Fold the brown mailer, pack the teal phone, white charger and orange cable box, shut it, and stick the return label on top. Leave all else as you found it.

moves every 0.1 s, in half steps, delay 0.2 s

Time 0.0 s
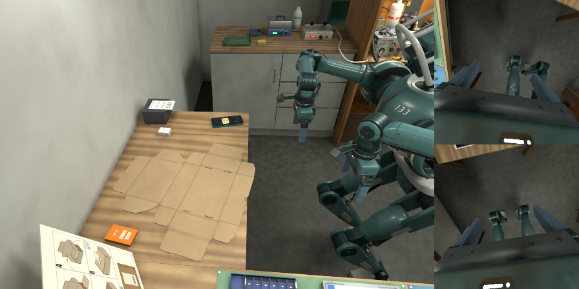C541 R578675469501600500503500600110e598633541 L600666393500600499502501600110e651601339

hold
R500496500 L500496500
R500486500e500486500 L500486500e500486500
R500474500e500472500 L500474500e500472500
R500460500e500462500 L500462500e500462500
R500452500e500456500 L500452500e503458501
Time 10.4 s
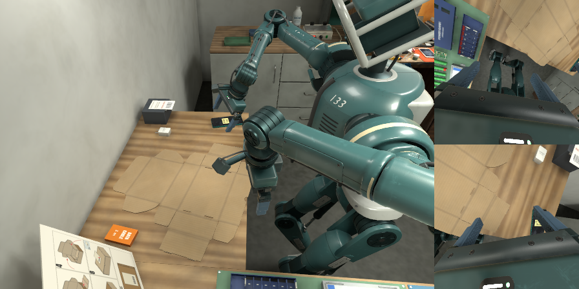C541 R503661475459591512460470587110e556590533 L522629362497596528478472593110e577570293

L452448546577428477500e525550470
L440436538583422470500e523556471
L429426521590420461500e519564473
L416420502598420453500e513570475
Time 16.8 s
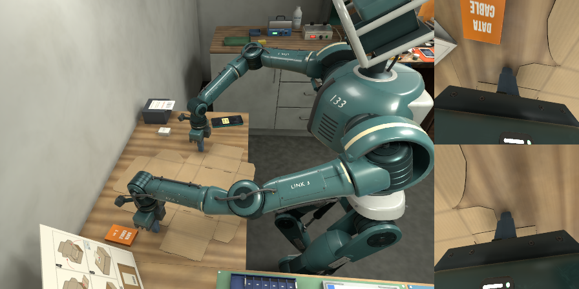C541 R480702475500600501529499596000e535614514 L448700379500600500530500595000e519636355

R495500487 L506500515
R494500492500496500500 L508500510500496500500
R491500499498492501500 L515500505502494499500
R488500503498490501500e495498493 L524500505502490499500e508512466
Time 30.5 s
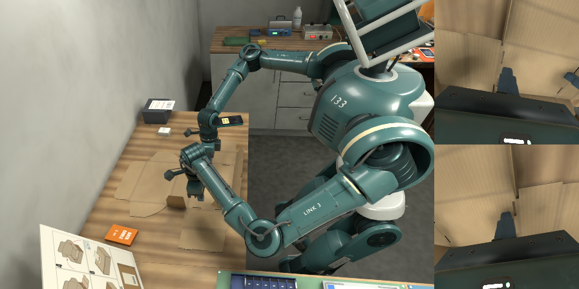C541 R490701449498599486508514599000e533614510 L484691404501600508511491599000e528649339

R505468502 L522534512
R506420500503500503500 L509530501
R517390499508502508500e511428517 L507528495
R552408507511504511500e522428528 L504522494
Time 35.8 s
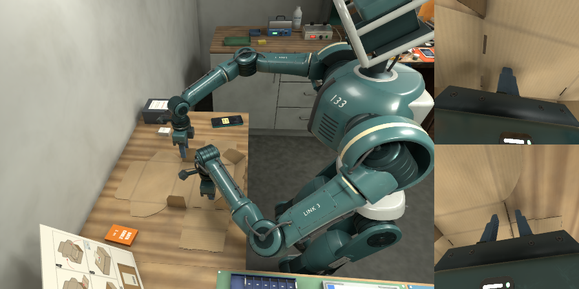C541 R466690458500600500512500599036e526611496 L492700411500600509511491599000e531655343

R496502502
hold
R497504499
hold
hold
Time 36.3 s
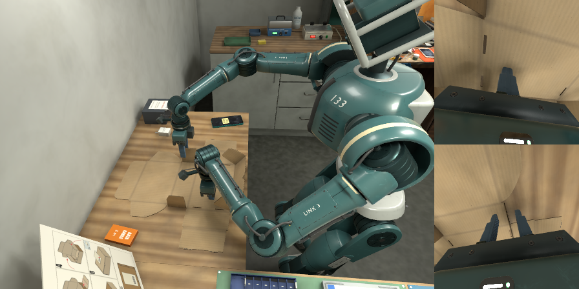C541 R465690458500600500512500599036e526611496 L492700411500600509511491599000e531655343

hold
R498500501500500500493
hold
hold
R499502498500500500493
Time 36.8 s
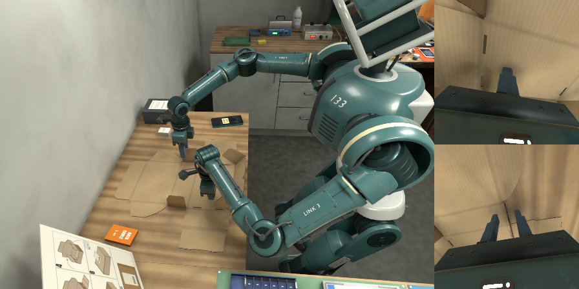C541 R465690458499600500512500599029e526611496 L492700411500600509511491599000e531655343

hold
R498502501499500498493
hold
R499502498500500500494
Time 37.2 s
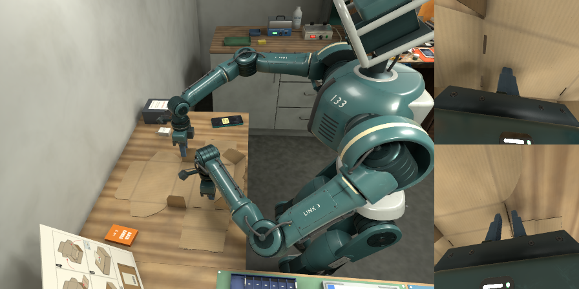C541 R465690458500600500512500599015e526612496 L492700411500600509511491599000e531655343

hold
R498502501502500499497
hold
R499502503500500500497
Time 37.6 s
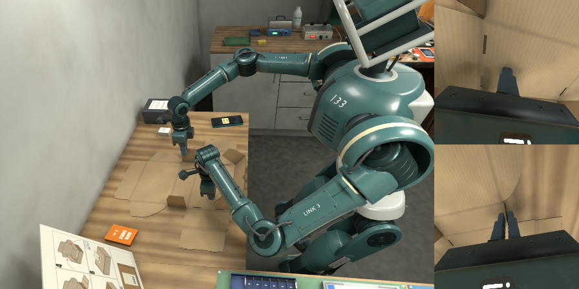C541 R465690458500600500512500599004e526612496 L492700411500600509511491599000e531655343

hold
hold
R501500502502500499504
R504496498
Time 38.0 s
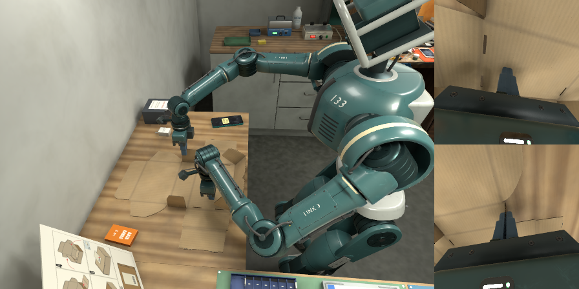C541 R465690458500600499512501599002e526612496 L492700411500600509511491599000e531655343

R514488497
R526480494 L504522494
R536478494501500502500
R546478492502498510504
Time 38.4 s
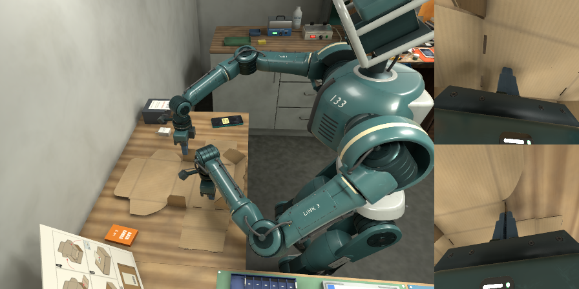C541 R467689458498600500512500599003e527610497 L492699411500600509512491599000e531655343

R552484489502498516500
R555490486501498519500e525466544
R555498486499496520500e521472535
R555510486501496519500
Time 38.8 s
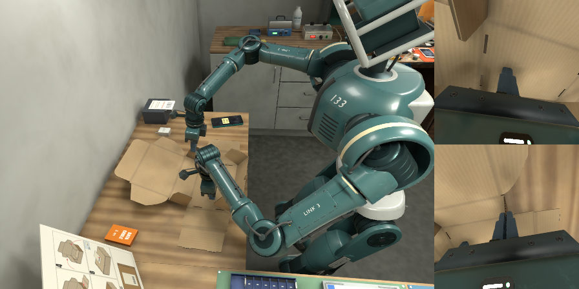C541 R476685457487599503513499599003e531604506 L492700411500600509512491599000e531655343

R551520488501496517500
R547528489501496513500
R541534490500498511500
R533536491499498509500
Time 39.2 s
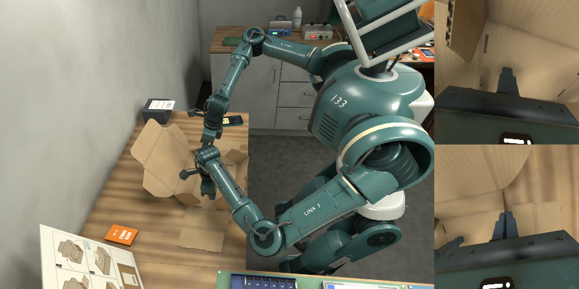C541 R487685455468595504513500599004e535600513 L492700411500600509512491599000e531655343

R525536492500496504500
R516534496500496500500
R509532496 L500516494
R503528497 L499502492
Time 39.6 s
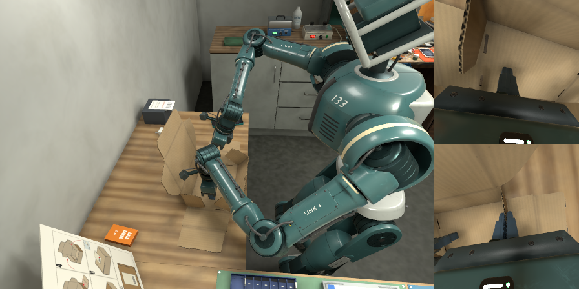C541 R492688454461592505513500599004e535601514 L492700411500600509512491599000e532656343

R499524498 L496482491496506502540e492484490
L496458491496518506540
L495440493492532512540
L495436493487548516540
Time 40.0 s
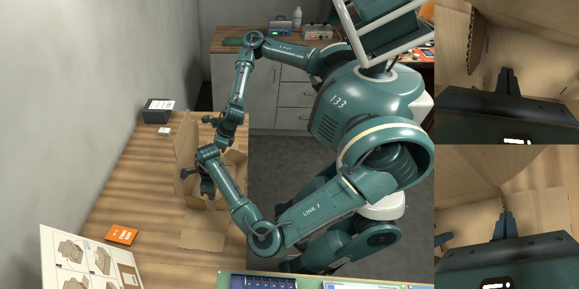C541 R493691454461592504512500599003e535603514 L492697409499600508515493599006e531654342

L495436493484560519540
L497438493485562521540
L500440489485560521540
L507442486485560521540e481438469
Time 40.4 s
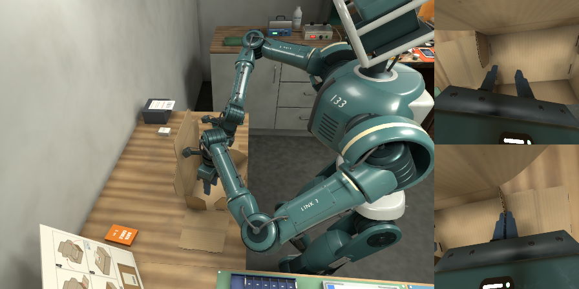C541 R493691454461592504512500599002e535603514 L491683408487599500550506586042e526647340

L520456481483562522540e487440458
L537480474485562521540
L550500469485562521536
R498512501 L552512470485560521500
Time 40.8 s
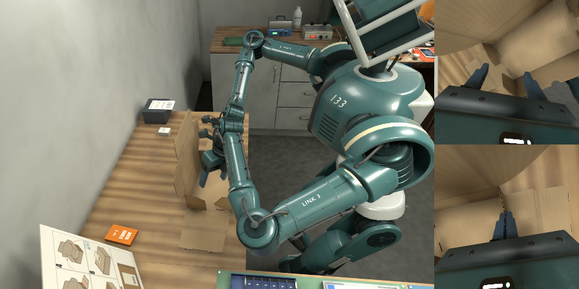C541 R493691454461592504512500599002e535603514 L495672404470595499581526553078e523635334

L544516475486552519500
L532514483490536513500
L520510490494522507500
hold
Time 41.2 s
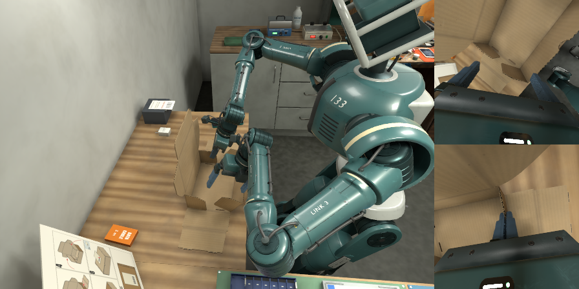C541 R493691454462592504512500599002e535603514 L506674398455589504589544511110e528634321

hold
hold
hold
L506518498499502498500
L512538497
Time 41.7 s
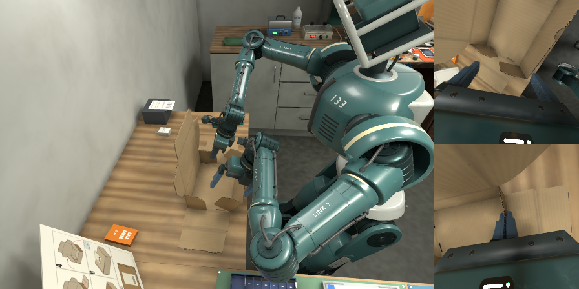C541 R493691454462592504512500599002e535603514 L507674398454589505589545507110e529634320

L500550500500502500500
L480550504
L469552504
L467546503
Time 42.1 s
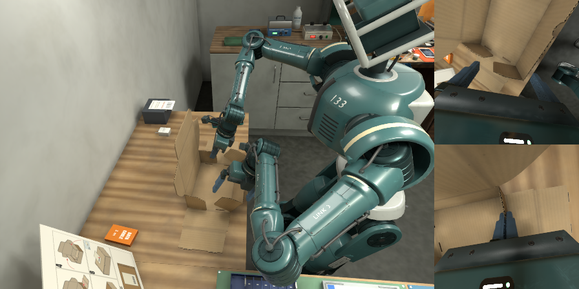C541 R493691454462592504512500599002e535603514 L508682398455589506589545506110e531638320

L468536502
L473526503
L487522501
L499522498501500497491
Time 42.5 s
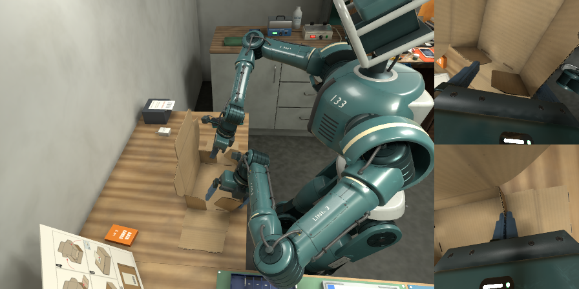C541 R493691454462592504512500599002e535603514 L501691398455589506589545506110e531640320

L501514497499500487500
L496504495496500476484e488482507
L494498496495500467500
L498496494494500464491
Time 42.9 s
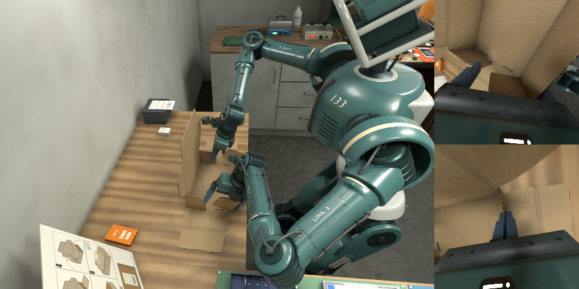C541 R493692454462592504512500599003e535604514 L500693398457590506590543506101e531640320

L496494495494498466500
L498494496495498467500
L497498497497498477500
hold
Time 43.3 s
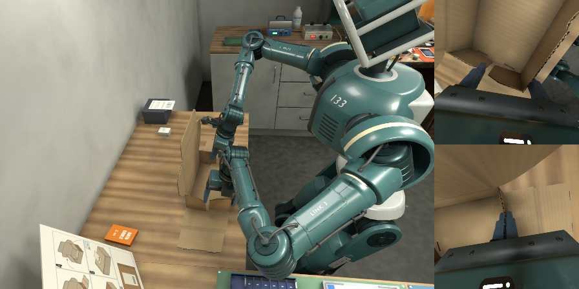C541 R493692454462593504512500599002e535604514 L498690398476597503597524504085e528636323

hold
hold
R500504500500500500532
hold
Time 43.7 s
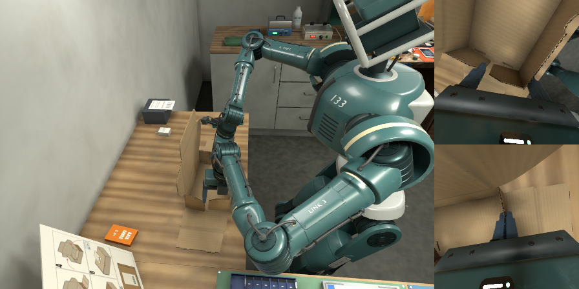C541 R493692454462593504512500599002e535604514 L498689398484599502599516505085e527635325

hold
hold
hold
hold
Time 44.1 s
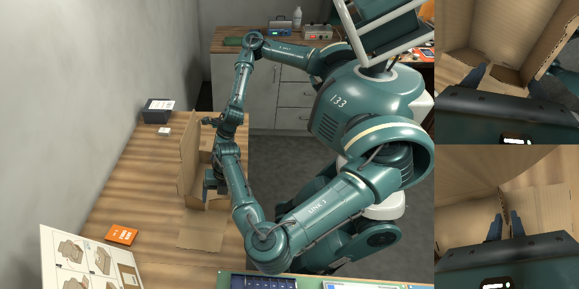C541 R493693454462593504512500599025e535604514 L498689398484599502599515505085e527635325

R503502503502500504500 L500504500
R510506504503502514500 L498500501
R515510505503504518492 L496496502
R513516499501502517500e497512499 L496494502
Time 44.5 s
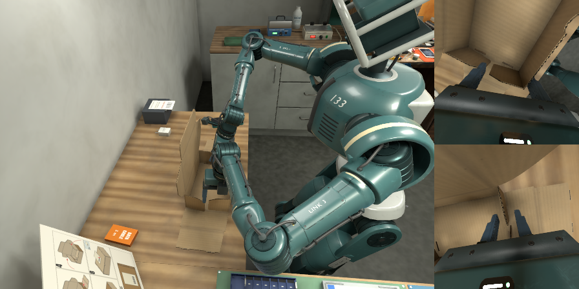C541 R493693454461592504512500599034e535604514 L498689398485599502599515505085e527635325

R507514495501500513480e495510493 L498494501501500497507
R503510492 L498494501
R500504494500500500482
hold
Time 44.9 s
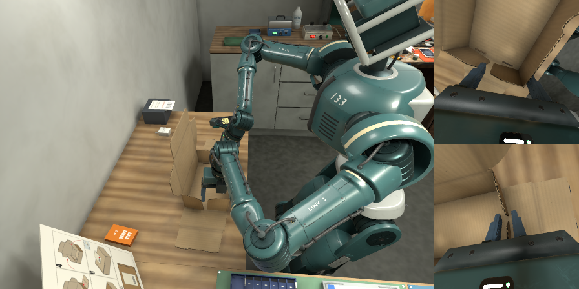C541 R496696454450587506513500599014e534608513 L497687398485599502599514505092e526634325

hold
L500500500
L503494501500500500507
L506484500
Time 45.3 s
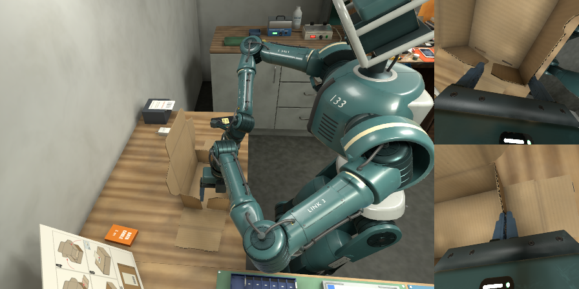C541 R496695453450587506513500599003e534607513 L497687398486599502599514505092e526634325

L510468498
L510448498
L505444491
L501456480
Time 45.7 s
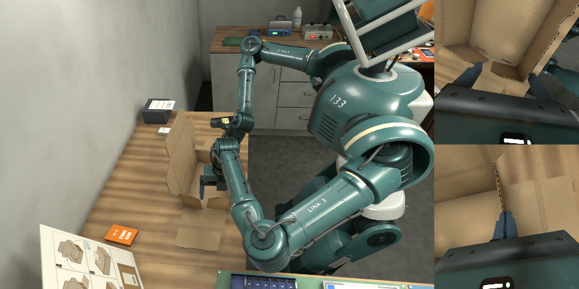C541 R496695453450587506513500599003e534607513 L499682398486599502599514505099e526631324

L491474463504488494460
L478486442513462484460
L469498430519444477460
L468506427522436474460
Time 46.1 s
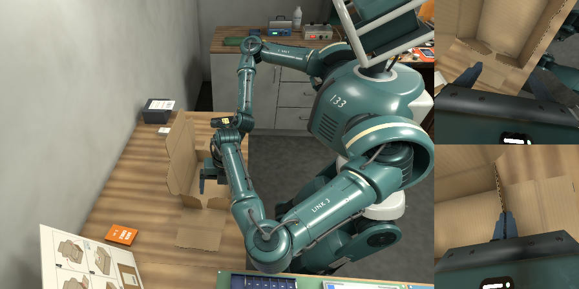C541 R496695454450587506513500599003e534607513 L499673394487599503599513509097e527628321

L468512427523434473460e541500448
L470522428523434473460
L474530431522434474460
L479540433521434472460
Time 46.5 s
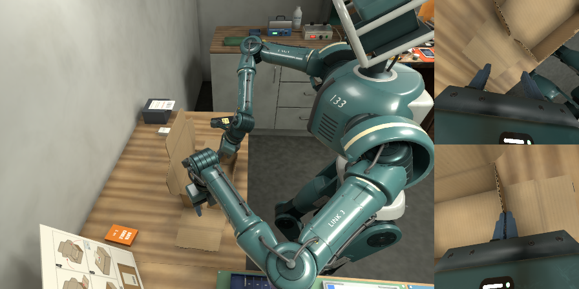C541 R496695453450587506513500599003e534607513 L492674378502599517585490552061e535629309

L479546433523432471460
L480546435523434473466
L482540445519444477500
L488528461513460484500
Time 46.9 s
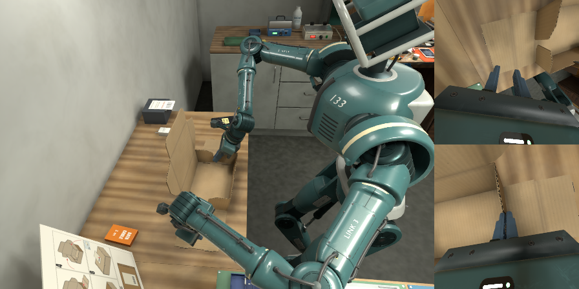C541 R496695453450587506513500599003e534607513 L486683361509591539539460583020e547632300

L493516477507476491500
L498508490503490497500
hold
hold
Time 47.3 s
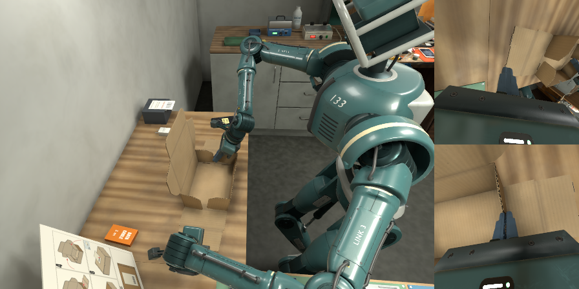C541 R496695453450587506513500599003e534607513 L484689353507587550511450586000e550634298

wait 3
R502500499
L503500501
R502500499
hold
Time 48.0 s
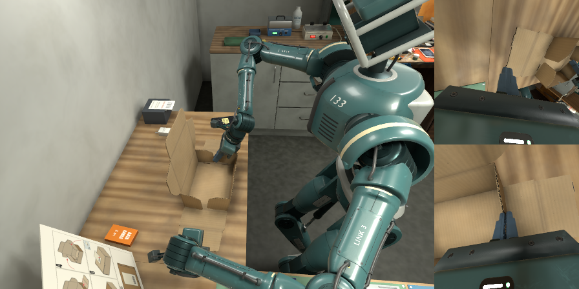C541 R496695453450587506513500599003e534607513 L484689353506587550512450586000e550634298

hold
R501500502494500500500 L490510502506500498500
R499500503488500503500 L481518506510500498500
R499500503482500503500 L487524512
R499500503481500501500 L498524516502500499500
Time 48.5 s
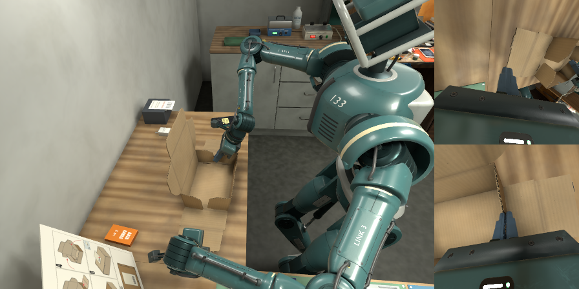C541 R496695454450587505513502599003e535608514 L483690354507586551512449585000e549634299

R501500502484500502500 L504524526
R501500502488500503500 L506522534
R501500502492498501500 L507516543e491506510
L508508544500500500512e490502508
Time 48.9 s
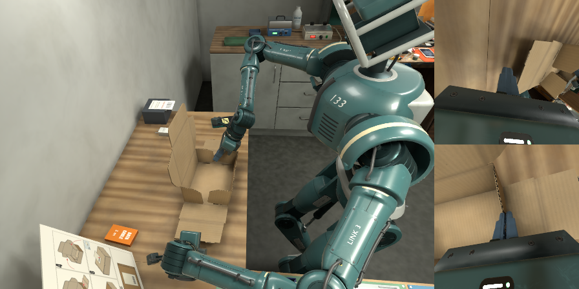C541 R496695454448585494513515598003e540610521 L482695358508584554511446583000e547638302

L503488533
R499500498500500500500 L501470519500500500525
R499500498504500498500 L502460514506500500500
R500500496510500498500 L503458518513500499521
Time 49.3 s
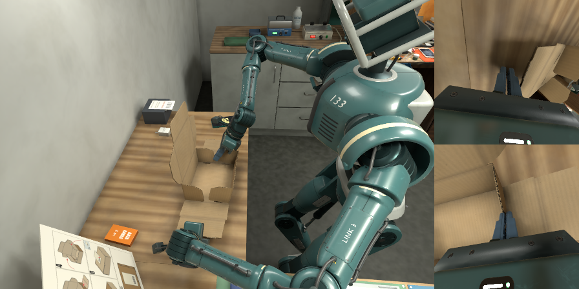C541 R496695455448585492513517598003e541610522 L483696366508584554511446583010e546638303

R500500496516502498500 L503462523519496503500
R498502496518502497500e474490463 L501464530523490508515
R499502498518500497500 L505470543524488510500
R502504499516500496500 L505476554520488511500
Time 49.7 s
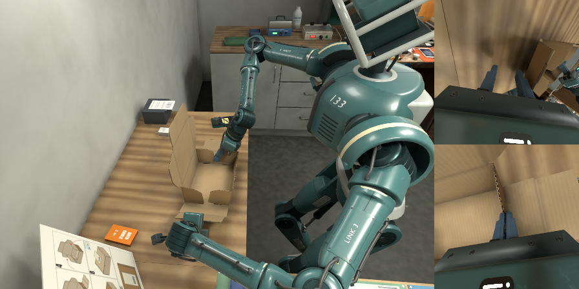C541 R496695454449586499513509599003e537609517 L484686370505578562510438577044e548637301

R503516501510500498500 L505480560513488512500
R504530505 L506482562507488512500
R507542506 L507494564503488512500
R508548508 L507508564502490510500
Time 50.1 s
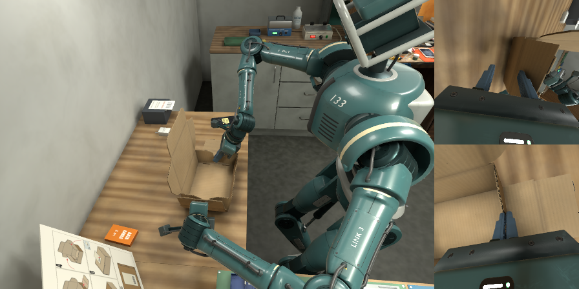C541 R496696453449586505513501599003e534608513 L484682380494570571510430571049e550638300

R506536504 L505508560502490510500
L504500552500490511500
L503494544501492508500
L504494542497494508500
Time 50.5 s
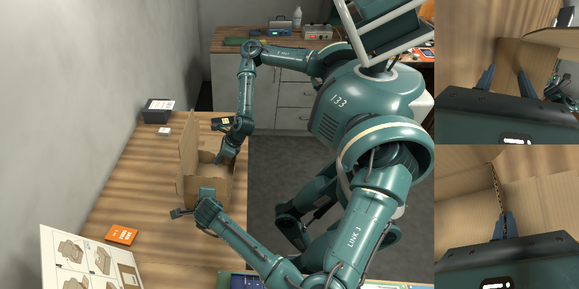C541 R496699453450587506513501599003e534611513 L486681393482568571510429570049e549641302

L505506533472496511500
L502510521446494516500
L498512512432494519500e434484555
Re498510494 L496514506430496520497
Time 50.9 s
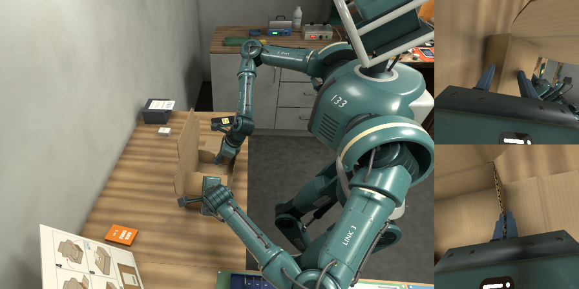C541 R496699454451587506513500599003e534611513 L487681401473571565511435575049e546642305

L494516502434498519500
L494518500443498515500
L495524498460498508500
L496530495476498504500
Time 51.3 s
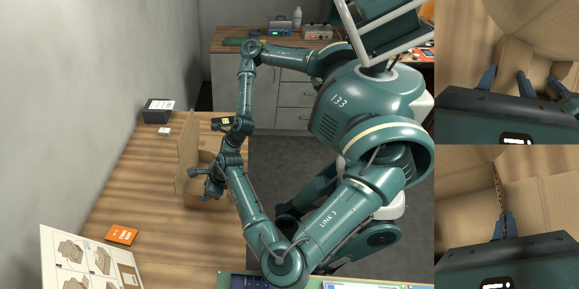C541 R496699454451587506513500599003e534610512 L487683403460588525514479597046e532639319

L498536494487500501500
L498538494493500499497
L498538494
L497538493497500499496
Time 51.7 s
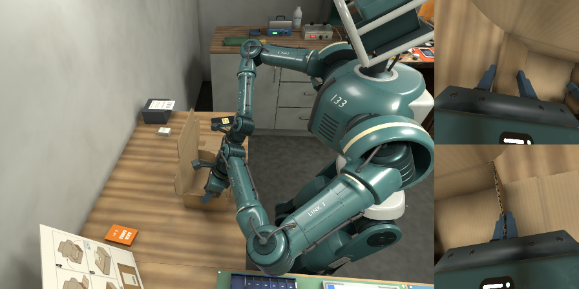C541 R496699454451587506513500599003e534610512 L487689403456590507514499599046e529641327

L496530491494500500500
L497520488487500501490
L497512486486500502488
L497508486486500503481
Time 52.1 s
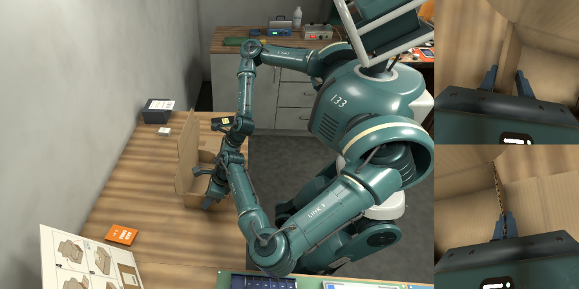C541 R496699454451587506513500599003e534610512 L486695402456590505514501599040e529643327

L496506484
L497502488497500503490
L496502491500500506492
L494502490504500509500
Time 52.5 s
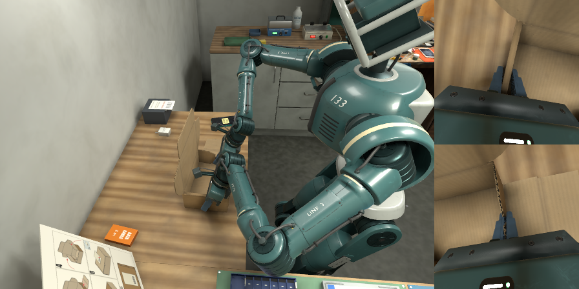C541 R496699454451587506513500599003e534610512 L486696398455589498514510599015e529643327

L492500492509498511500e509498479
L491498495510496513500
L490498496505496511500
L491498493
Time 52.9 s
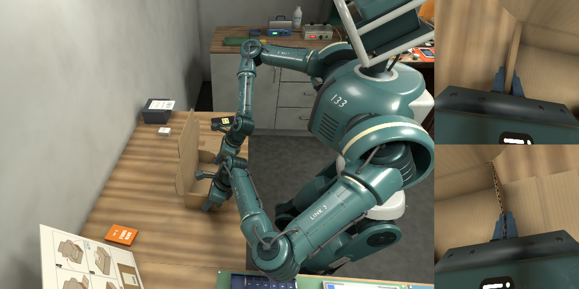C541 R496699454451587506513501599003e534610512 L486696399452588505516503599010e531643323

hold
hold
L494510496500500506500
L498520501
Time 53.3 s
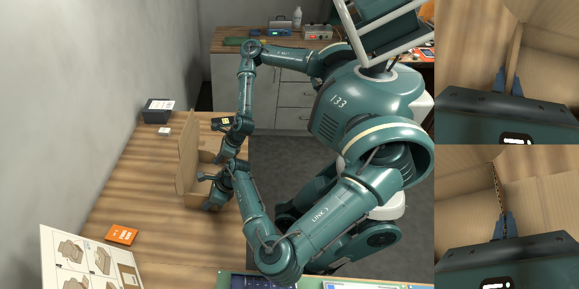C541 R496699454451587506513501599003e534610513 L486696399449586507515500599009e532643322

L500528500500498504500
L500536500
L502542499
L502544499
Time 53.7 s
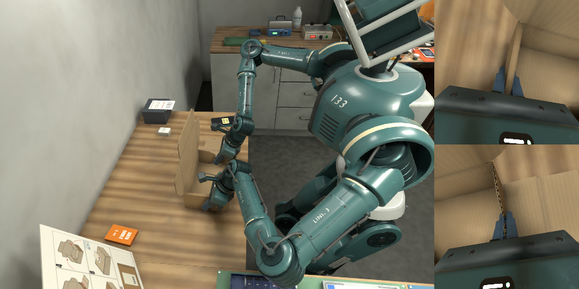C541 R496699454451587506513500599003e534610512 L486696399446584508514499599009e533644322

L502544499
hold
hold
L500544500
